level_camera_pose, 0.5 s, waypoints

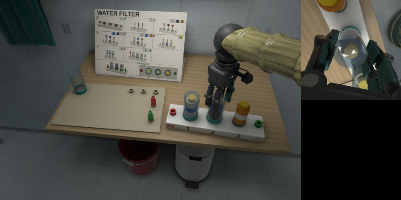R 199 583 556, 1 100 -1, -77 0 -64, 53. Base. Camera 722, -4 72 70, 100 6 0
R550646389501600499423500436053 B500500500

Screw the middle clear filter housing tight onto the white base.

R550646389501600499423500437065 B500500501
